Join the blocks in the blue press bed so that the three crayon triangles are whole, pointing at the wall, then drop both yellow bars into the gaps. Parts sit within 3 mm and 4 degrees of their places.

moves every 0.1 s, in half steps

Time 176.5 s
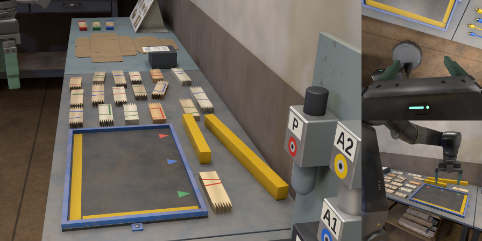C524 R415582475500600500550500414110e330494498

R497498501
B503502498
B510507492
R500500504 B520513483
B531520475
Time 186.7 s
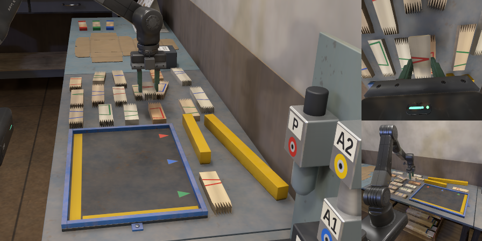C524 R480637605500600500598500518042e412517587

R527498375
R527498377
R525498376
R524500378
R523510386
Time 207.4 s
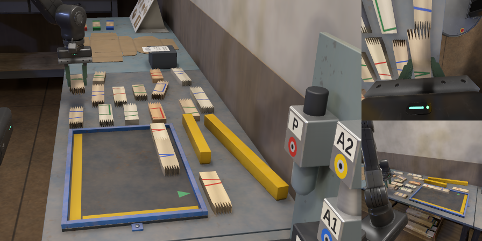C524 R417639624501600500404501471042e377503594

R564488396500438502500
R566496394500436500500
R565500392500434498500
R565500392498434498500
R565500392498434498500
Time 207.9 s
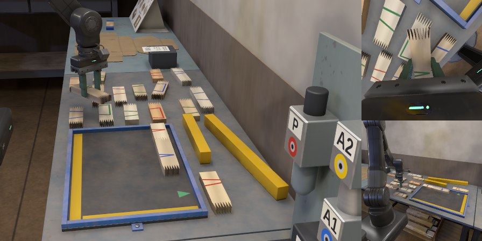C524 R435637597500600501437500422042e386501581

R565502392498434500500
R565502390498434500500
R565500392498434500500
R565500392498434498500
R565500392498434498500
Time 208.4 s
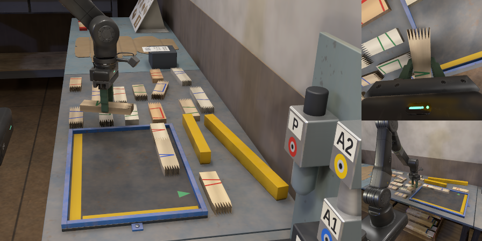C524 R452637568500600500494500400042e398504568

R565500392498434500500
R564500394498434500500
R564500394500434500500
R565500392500434500500
R565500392498436498500
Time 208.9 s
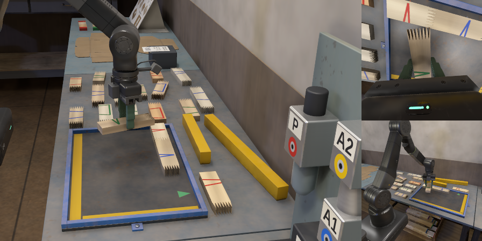C524 R468637542499600501547501412042e410510554

R564500394498436498500
R564498394498434500500
R564498394498434500500
R562498396498434498500
R562500396500434498500
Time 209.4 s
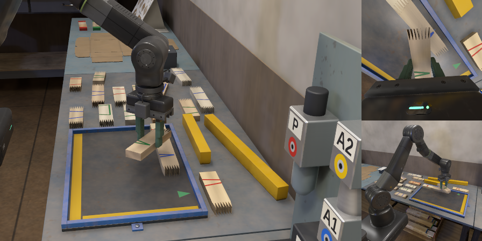C524 R487637511500600500592500460042e422520540

R562498396500434500500
R561500399498436500500
R553510412498444498500
R542522428498454498500
R526532458498472498500
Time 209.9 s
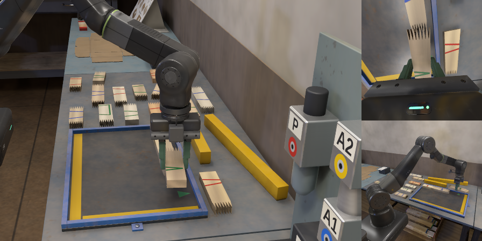C524 R502639487500600500600500509042e432536526

R511534482500488500500
R502520498500496500500
R498506502
hold
hold
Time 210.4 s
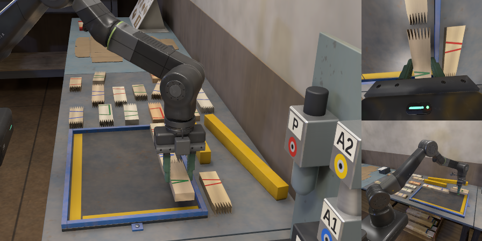C524 R504645483500600500598500518042e435540524

hold
hold
R497496504
R497496506
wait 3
R498516502
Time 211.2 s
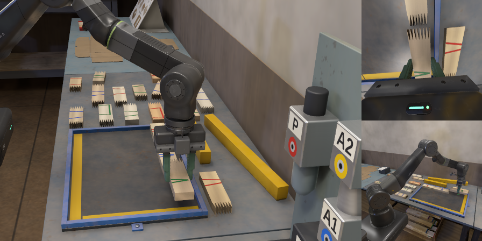C524 R504645483500600500598500518042e435540524

R497534504
R497540508
R496532511
R494518519
R493506527
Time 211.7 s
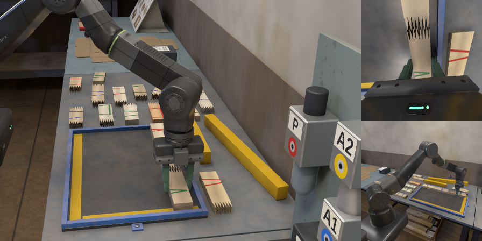C524 R504653486500600500598500518042e437543525

R493500529
R493500525500500500510
R495500515500500500506
hold
hold
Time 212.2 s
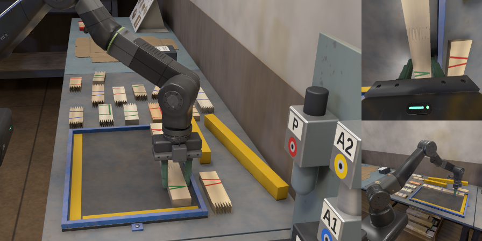C524 R503653490500600500598500518042e437541527

hold
hold
hold
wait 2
R498478502
R495458507
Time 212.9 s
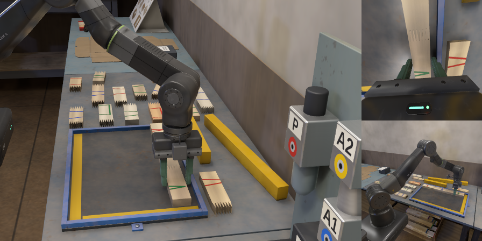C524 R503651491500600500598500518048e436540527

R476456532
R454468561
R440482581
R433492589
R430498591
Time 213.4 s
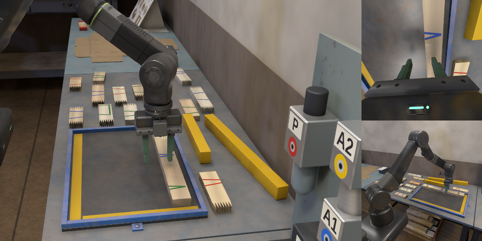C524 R490645509500600500598500518048e427526537

R435504586
R457524559
R480542531
R504536511
R519518508
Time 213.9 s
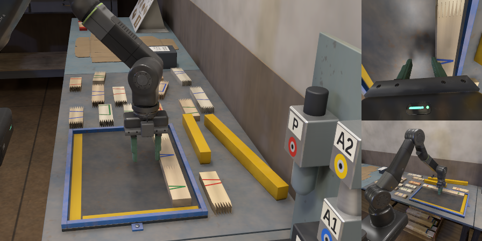C524 R483652520500600500598500518048e426524543

R525502507
R523498506
R514498503
hold
hold
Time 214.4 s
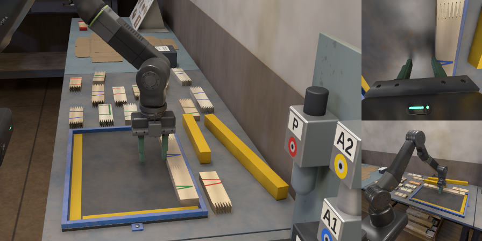C524 R487653521500600500598500518048e429526544

R494496499
R488492498
R488476498
R496454497500500500503
R508432491
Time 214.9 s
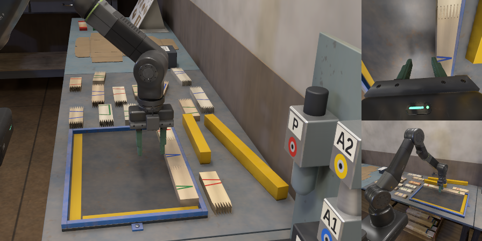C524 R486648520500600500598500518048e426523544

R524422478
R551444453
R578474431
R592494421
R592498419
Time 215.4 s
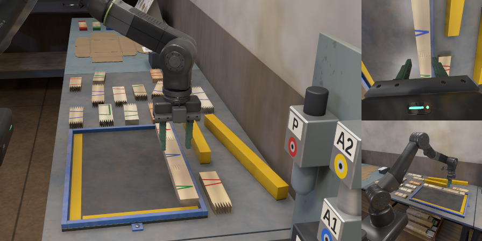C524 R505636504499600501598501518051e430529537

R590498419
R588502421
R580516431498500498500
R565530443
R541536467
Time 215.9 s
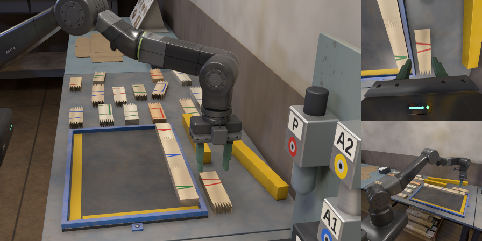C524 R524640487499600500598501518051e445556526

R517536487
R502520498
hold
R498498502
hold
R498502502
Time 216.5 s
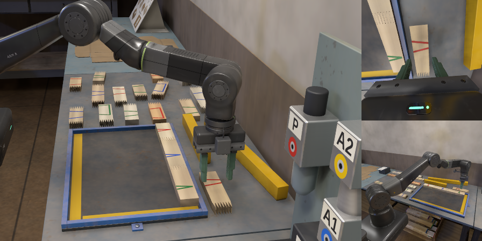C524 R527645485500600500598500518051e447562525

R497520504
R497540506
R497546506
R498538502
R498520502
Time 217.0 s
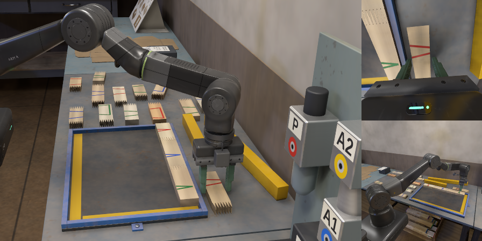C524 R527654485500600500598500518051e448566525

hold
R498496502
R498496502500500500460
R498498502500500500460
R498498502500500500460
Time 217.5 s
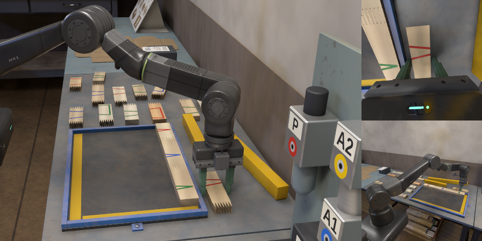C524 R527655485500600500598500518047e448566525

R498498502500500500460
R498498500500500500490
R498498502500500500490
R498498502500500500490
hold
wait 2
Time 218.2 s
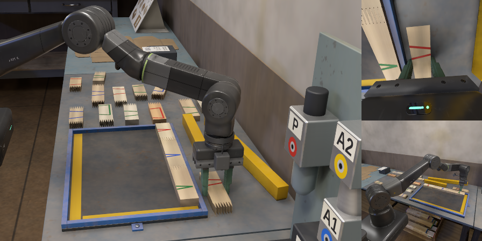C524 R527655485500600500598500518042e448566525

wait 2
R498478502
R496454501
R493424507
R484412519
R464430552
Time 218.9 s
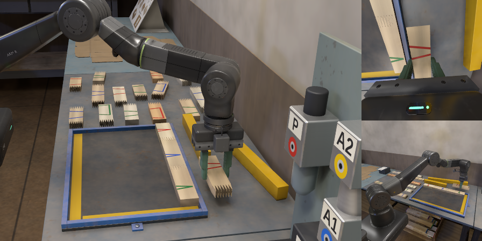C524 R526642487500600500598500518042e445557526

R442464585
R428486603
R426494602
R426498602
R426498602
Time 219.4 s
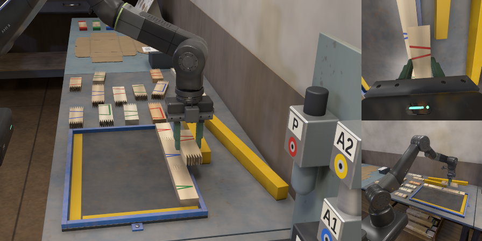C524 R508637512500600500598500518042e433532540

R426498602
R428498603
R428498603
R429498601
R434508594
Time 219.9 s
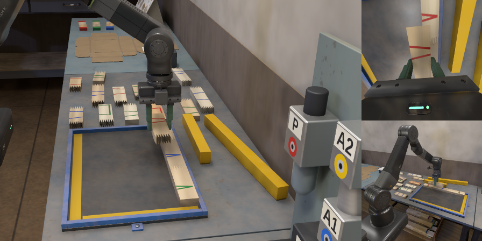C524 R491637536500600500598500518042e420518554

R445522579
R465532548
R482534521
R493524505
hold
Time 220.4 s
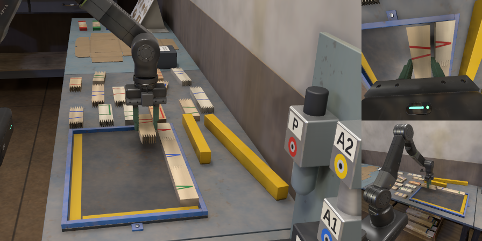C524 R481644551500600500598500518042e419517561

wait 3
R500498500
hold
hold
R498498498
hold
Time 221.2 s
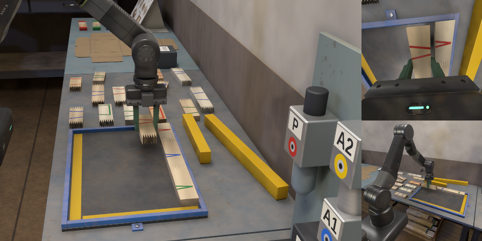C524 R481645550500600500598500518042e420517561

hold
R498514502
R498528502
R498538502
R499536504
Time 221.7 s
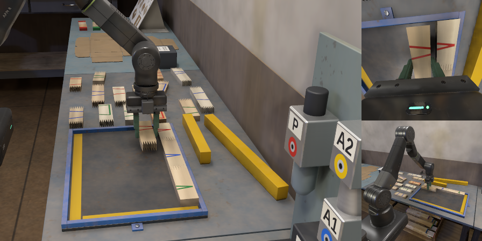C524 R481651551500600500598500518042e423520561

R496524509
R495508515500500498510
R496500511500500498506
R497500506500500500500
hold
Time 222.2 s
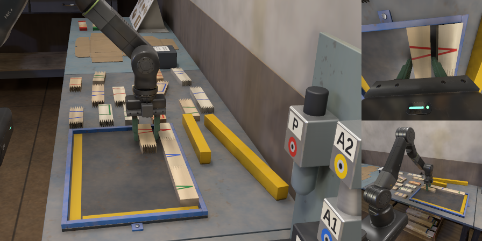C524 R481653553500600500598500518052e424521562

hold
hold
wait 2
R498480500
R498458502500500500509
R501432508
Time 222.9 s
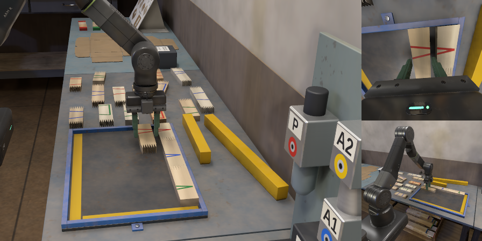C524 R480649553500600500598500518048e422519562

R506420521
R518436554
R528464589500498500500
R535484610
R536492612500498500500
